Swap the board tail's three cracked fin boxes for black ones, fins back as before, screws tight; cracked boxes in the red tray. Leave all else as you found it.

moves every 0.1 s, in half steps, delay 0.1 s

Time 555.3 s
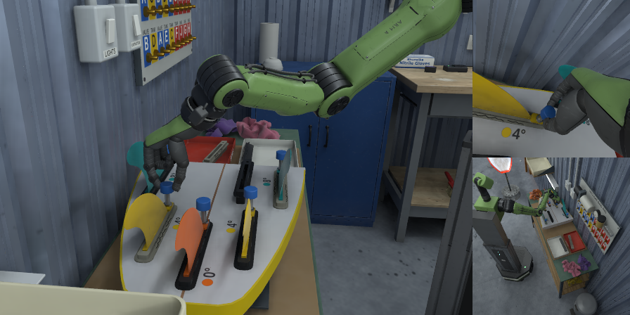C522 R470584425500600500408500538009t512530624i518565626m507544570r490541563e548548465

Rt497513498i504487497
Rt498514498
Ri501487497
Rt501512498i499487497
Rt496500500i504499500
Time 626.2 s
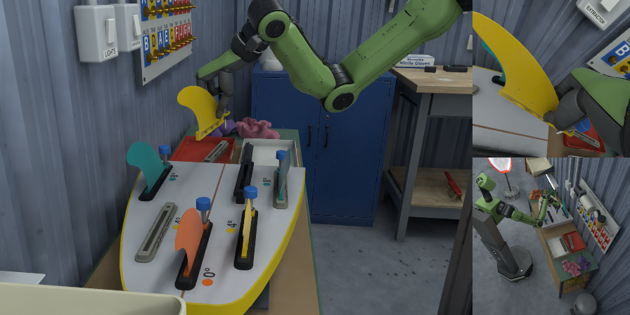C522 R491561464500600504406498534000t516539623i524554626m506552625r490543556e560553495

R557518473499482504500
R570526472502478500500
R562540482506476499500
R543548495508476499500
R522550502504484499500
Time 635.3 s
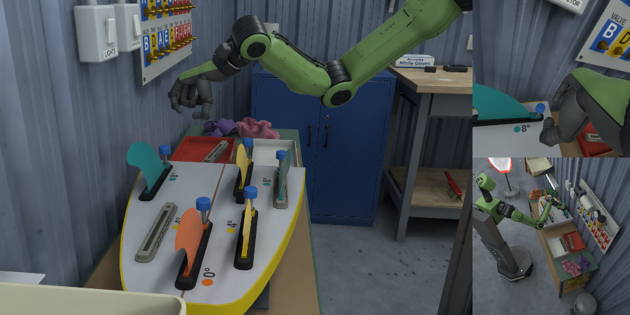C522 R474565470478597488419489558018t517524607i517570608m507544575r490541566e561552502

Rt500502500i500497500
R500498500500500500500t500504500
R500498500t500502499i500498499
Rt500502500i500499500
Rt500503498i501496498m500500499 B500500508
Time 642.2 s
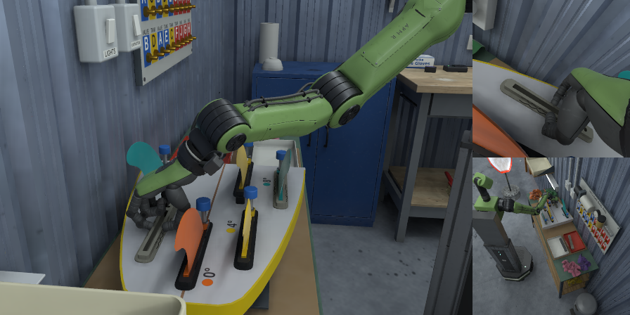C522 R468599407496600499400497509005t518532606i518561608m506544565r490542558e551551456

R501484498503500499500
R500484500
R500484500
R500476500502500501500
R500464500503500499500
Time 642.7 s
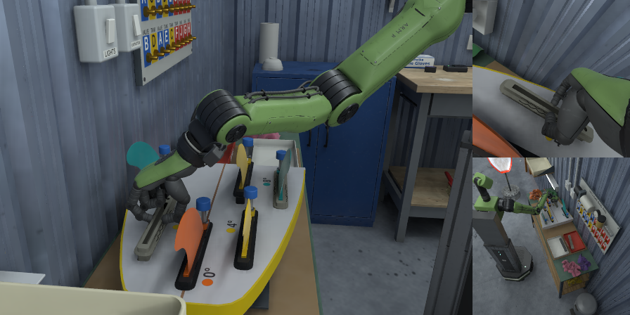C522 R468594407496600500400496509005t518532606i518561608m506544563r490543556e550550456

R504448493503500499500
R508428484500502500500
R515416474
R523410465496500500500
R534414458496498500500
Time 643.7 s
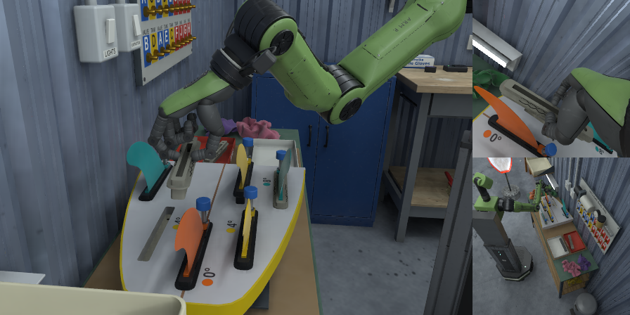C522 R485559391497600497400497499005t518532606i518561608m506544563r490543556e549546447

R543502473502484497500
R520504487
hold
hold
hold
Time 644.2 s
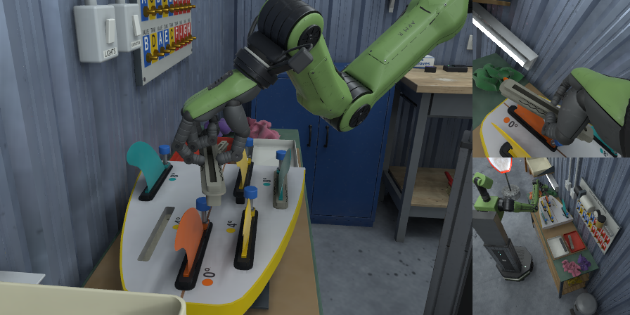C522 R492559387498600498401498490005t518532606i518561608m506544563r490543556e552549445

hold
R501498498
hold
R501500498
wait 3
B500500497
B500500486
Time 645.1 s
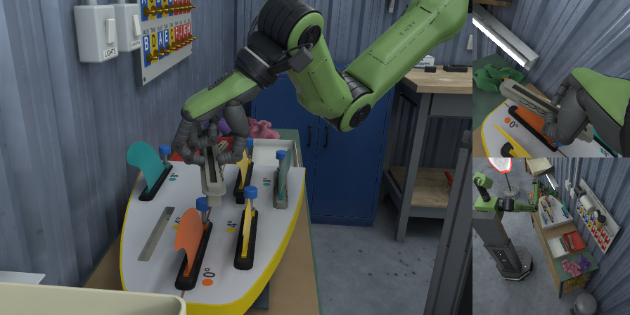C522 R492559386499600497401498490005t518532606i518561608m506544563r490543556e552549445

B500500471
R498500503 B500500456
B500500444
R500498504 B500500435
B500500429
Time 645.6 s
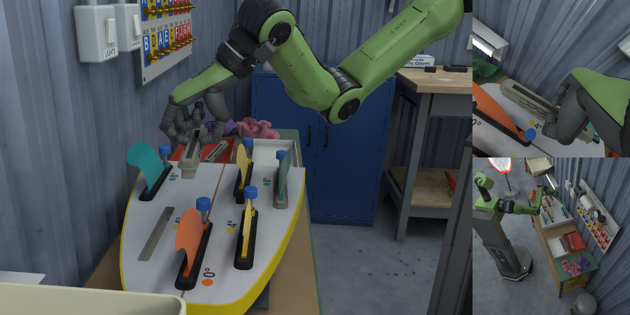C522 R484559411498600498400498504005t518532606i518561608m506544563r490543556e551549457

B500500428
B500500429
B500500434
B500500442
B500500452
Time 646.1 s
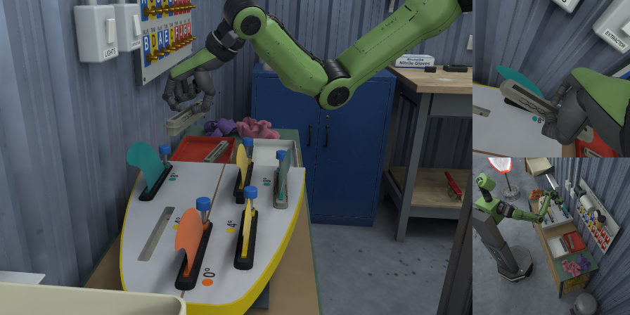C522 R477559458498600498405498530005t518532606i518561608m506544563r490543556e555549485

R500500498 B500500466
B500500481
R500500496
hold
hold
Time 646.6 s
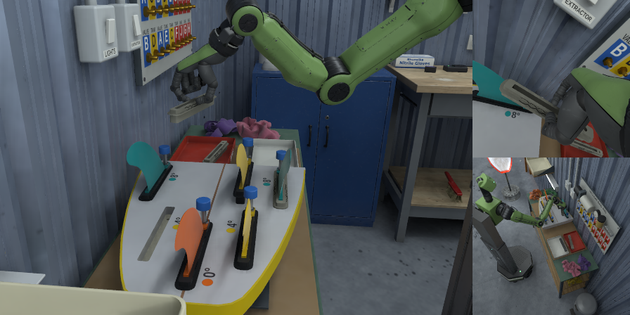C522 R478559474498600498408498538005t518532606i518561608m506544563r490543556e558549497

hold
hold
R497516484500494498500
R495534467500486498500
R494552453500478500500
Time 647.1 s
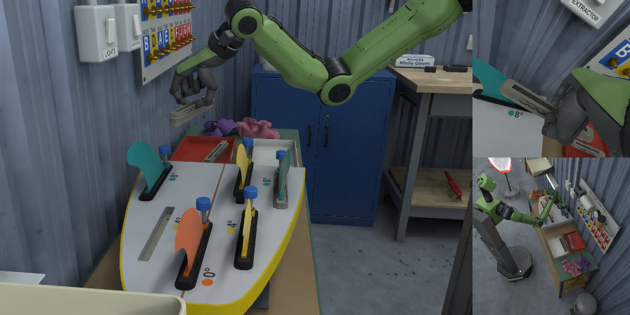C522 R478562471499600498406499535005t518532606i518561608m506544563r490543556e558549496

R492564447502474500500
R495572459506472498500
R498572478510474499500
R501564490506482500500
R500554496
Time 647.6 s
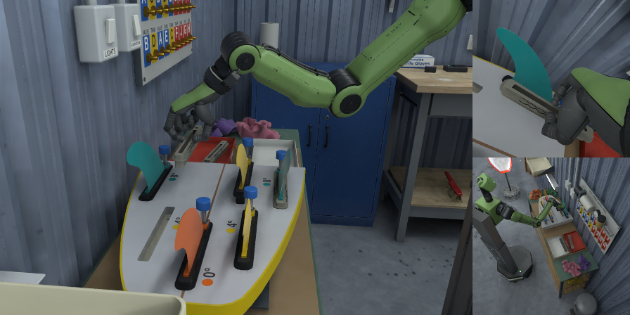C522 R476579462500600503401499512005t518532606i518561608m506544563r490543556e563555490

R500546498
R500538500498500500500
R500522500
hold
hold
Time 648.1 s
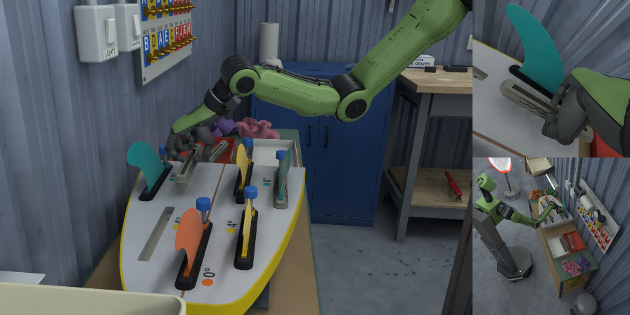C522 R476589462500600502401499511005t518532606i518561608m506544563r490543556e566558490

hold
hold
hold
R502498502
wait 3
R500502500
R500506500
R500510500
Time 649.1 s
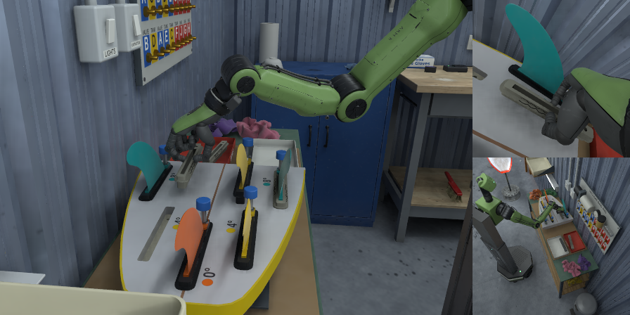C522 R477589462499600502401499511005t518532606i518561608m506544563r490543556e566558491

R500510498500498500500
R500510498
R500510500
R500510500
R500510500
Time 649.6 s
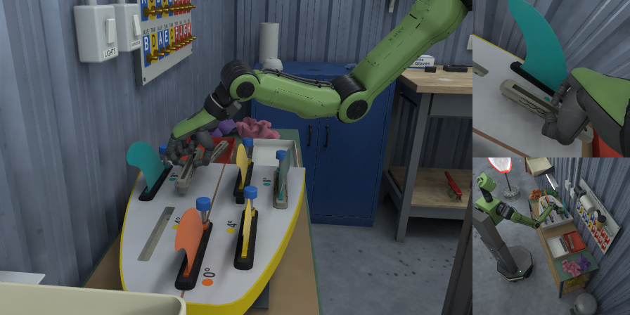C522 R476592462500600502400499510005t518532606i518561608m506544563r490543556e567558490

R500510500
R502510500
R502512498
R500512498
R500508500500500500500
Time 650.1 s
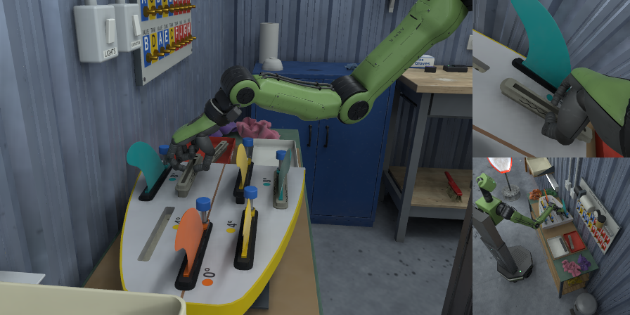C522 R477595462500600502400499509005t518532606i518561608m506544563r490543556e567559490

R500500500
hold
hold
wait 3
Rt501506498i501494497
Rt500501499i500498499
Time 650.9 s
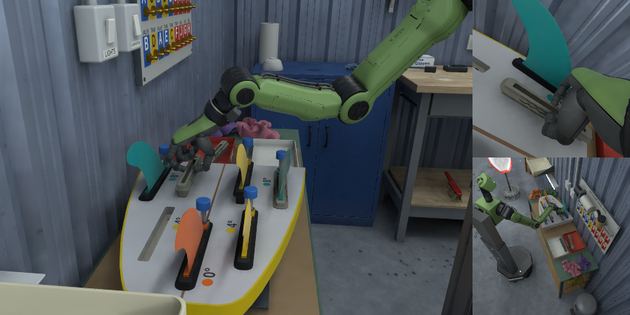C522 R477595462500600502400500510006t518532606i518561608m506544563r490543556e567559490

Rt500499500i500501500
Rt500497500i500503500
Rt500496500i500504500
hold
Rt500499500
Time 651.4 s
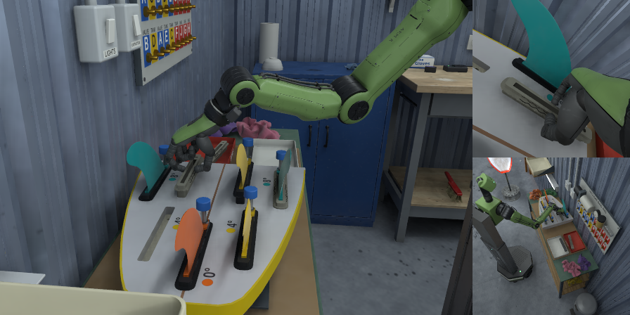C522 R477595462500600502400500510010t518529606i518564608m506544563r490543556e567559490

hold
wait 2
R500482500500502500500
R500462500
R502450500500506500500m500499504r500499503
R508448505496514500500m500500506r500498506
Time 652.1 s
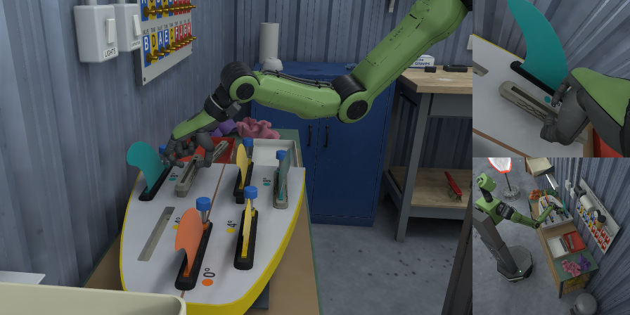C522 R476591462500600502401499510012t518528606i518565608m506544563r490543556e567558490

R519454516486530499500m500500506r500498506
R528464524478548500500m500500506r500499506
R534476529474556500500m500499505r500500504
R536482529476558502500m500500503r500500503
R536486529476558504500
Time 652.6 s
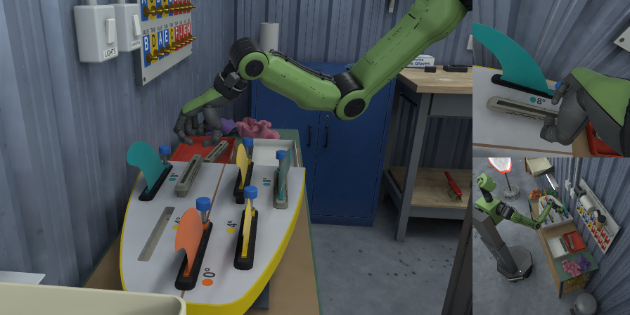C522 R483580467497599486412504546011t518528606i518565608m506543573r490540565e568558497

R536488527475558506500m500500501
R538488527475558506500
R538488527477558508500
R538488527477558508500
R536490527477556510500
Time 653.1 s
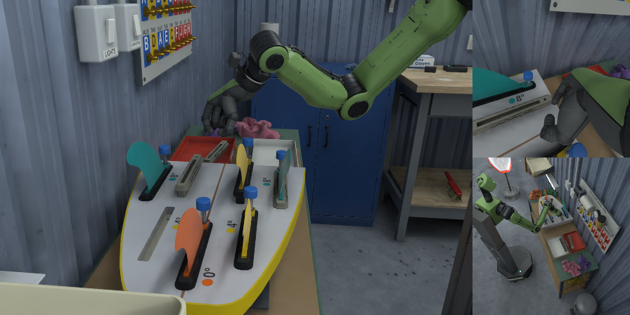C522 R491577473480594471443513581011t518528606i518565608m506543574r490540566e572560503

R532492523481550511500
R525494516485538507500
R513496509492522503500
R504498502
hold
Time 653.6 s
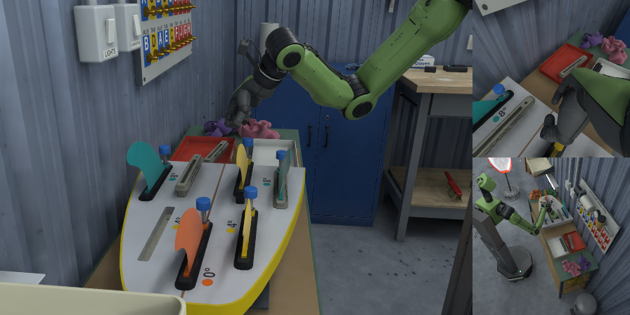C522 R498574478461586468477524594011t518528606i518565608m506543574r490540566e576561508

hold
hold
B501500501
B508500505
B522500514
B538501524
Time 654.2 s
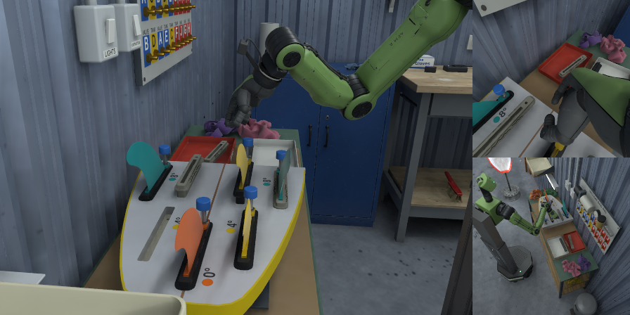C522 R497574477461586468476524594011t518528606i518565608m506543574r490540566e574561507

B550501532
B556502535
B556502535
B551502532
B542501525
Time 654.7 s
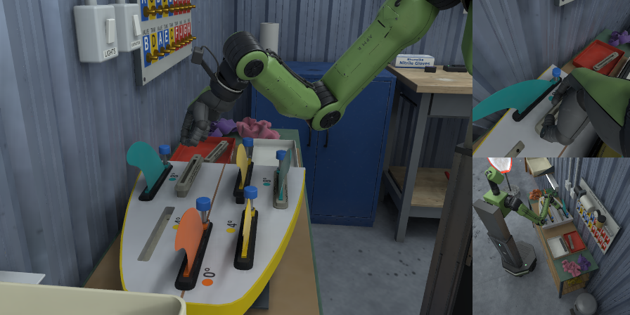C522 R472575440466587464464524590011t518528606i518565608m506543574r490540566e543561478

B528501517
B513500507
B502500496
B498500483
B499500471
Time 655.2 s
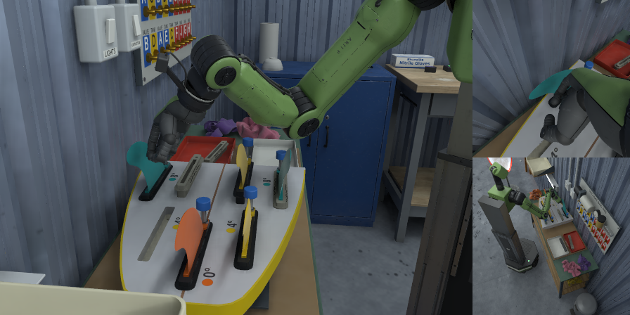C522 R464575427468587462461524589011t518528606i518565608m506543574r490540566e536561470

R498502500 B500500459
B501500449
R500500502 B500500440
B500500434
R504498502 B500500428
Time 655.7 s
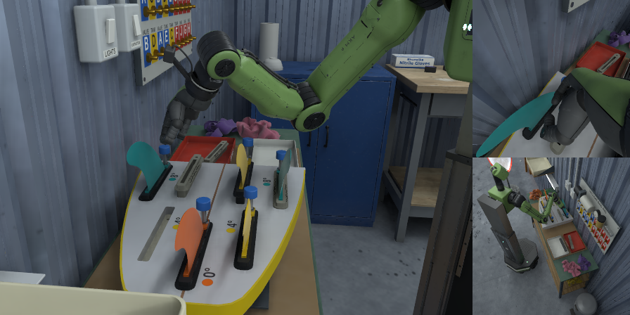C522 R466574458461587469478524595011t518528606i518565608m506543574r490540566e546561489

R502500500500500500500 B500500424
B500500422
B500500422
B500500426
B500500430
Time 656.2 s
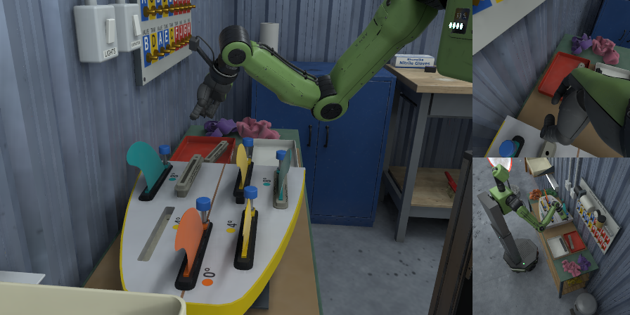C522 R477574498454587480503524597011t518528606i518565608m506543574r490540566e560561506

B500500436
B500500444
B500500455
B500500465
R499500498 B500500477
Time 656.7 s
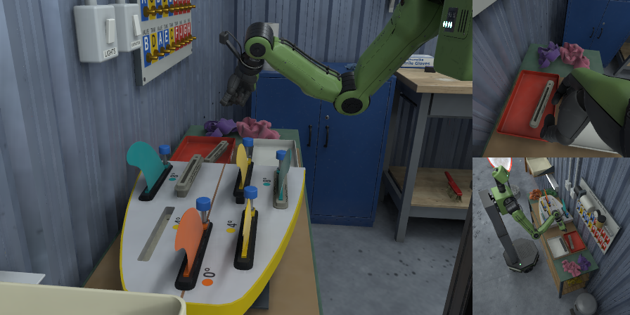C522 R495574530451587491525524594011t518528606i518565608m506543574r490540566e578561519

B500500490
R497498499
R497498499
hold
hold
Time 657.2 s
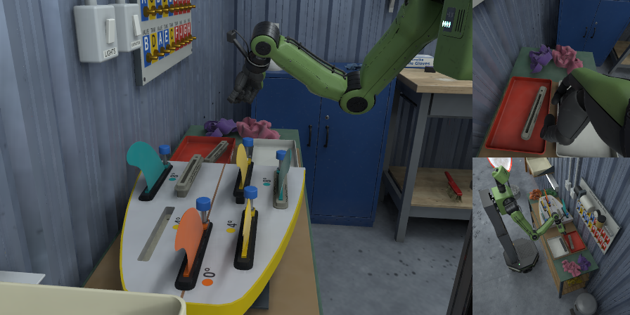C522 R499574535451587493529524593011t518528606i518565608m506543574r490540566e581561521

R494520514493514495500
R486542530487532491500
R479560542482546487500
R478570549480554483500
R482570549482558482500
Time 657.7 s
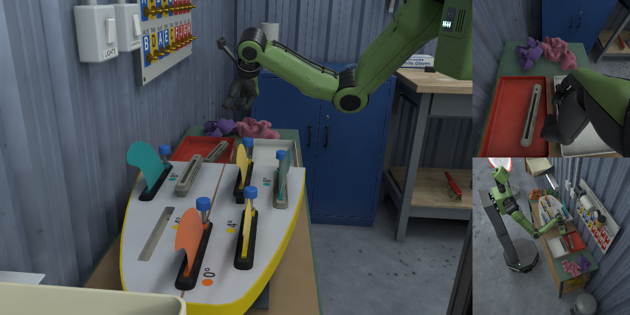C522 R496582541455589495548529583011t518528606i518565608m506543574r490540566e574559519

R489568546485558483500
R501562538487556484500
R508558534490554485500
R509558531496552491500
R513556525497550495500
